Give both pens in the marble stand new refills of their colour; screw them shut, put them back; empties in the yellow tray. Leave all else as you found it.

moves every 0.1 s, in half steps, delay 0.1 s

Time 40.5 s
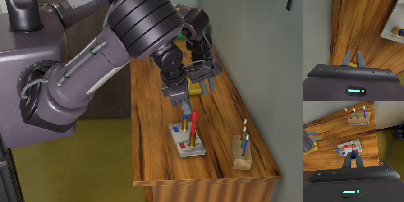C532 R529638462532591526501527404013e498542377 L555656516526595518410531470019e474571540

L530476377460474487500
L528476377460474487500e518520475
L528476375457474489500e519520471
L528476377457474493500
L528476379458474495500
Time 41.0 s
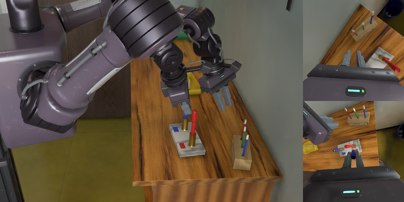C532 R529638462532591526501527404013e498542377 L564649478536592486427519435019e480578532

L527478387460476498500
L521484406466482498500
L517492434476488498500
L510500463486494498500
L505506485494498499500
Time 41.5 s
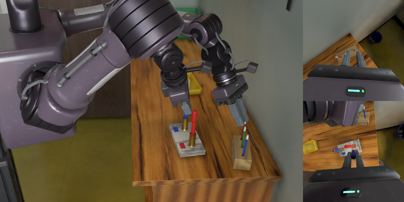C532 R529638462532591526501527404013e498542377 L571646455541585468438500422019e484585524

L501508496
L500506498
hold
hold
hold
hold
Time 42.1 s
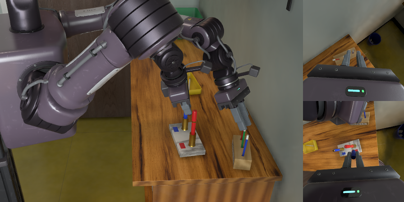C532 R529638462532591526501527404013e498542377 L571648454541585467438499422019e484586523

L495498503
hold
L495498503
hold
hold
hold
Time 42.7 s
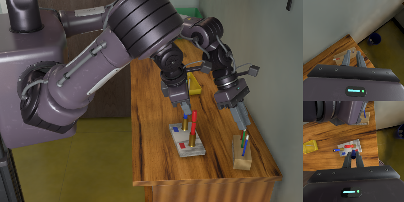C532 R529638462532591526501527404013e498542377 L571648455541585467438499421019e484586524

L500508500
L502520498
L505528495e505510485
L507532493
L508524491
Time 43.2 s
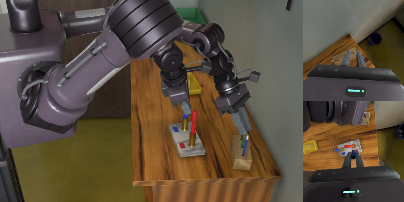C532 R529638462532591526501527404013e498542377 L572653454541585467438499422019e484587522

L505516497
L500506498
hold
hold
L496496501500500500488
hold
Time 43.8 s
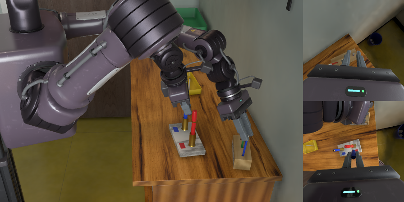C532 R529638462532591526501527404013e498542377 L574656453541585467438499422019e485589520

L498498502
hold
hold
L496498501500500498497
hold
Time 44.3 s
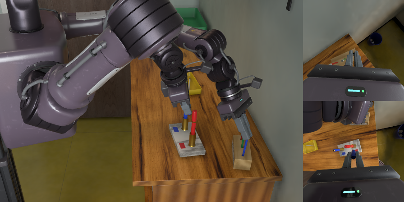C532 R529638462532591526501527404013e498542377 L574656453540585467438499422005e485589519

hold
L498498502500500500508
hold
hold
hold
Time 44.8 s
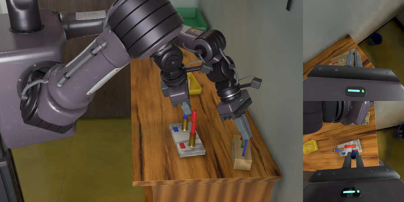C532 R529638462532591526501527404013e498542377 L574656453541585467438500422004e485589520

hold
hold
hold
L498486502
L498470502
L496444501
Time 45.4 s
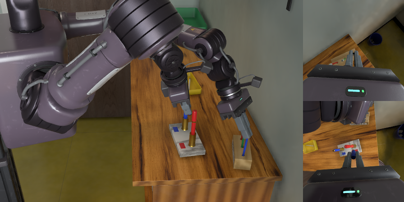C532 R530638462532591526501527404013e498542377 L574653453541585467438500422005e485588520

L493424503
L484414512
L472416524500502502500
L454424543500506502500e477460553
L435434560498508502500e467468580
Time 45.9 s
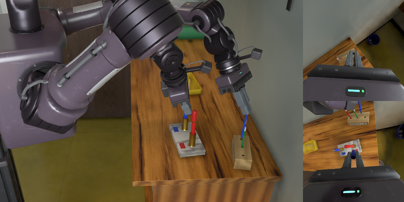C532 R529638462532591526501527404013e498542377 L570634456540585467437500422005e483580523

L423446575498510502500e456482596
L416456582498512502500e448490597
L412464583500512502500
L410474583500512500500
L414482579502512500500
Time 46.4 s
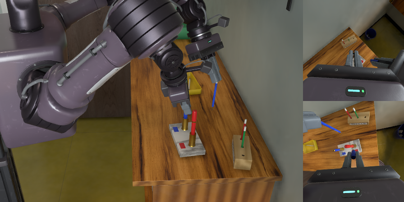C532 R529638462532591526501527404013e498542377 L546620480537585462429499429005e466575554

L421492574502510500500
L438502559502508500500
L457512540500506500500
L479516519
L493516505
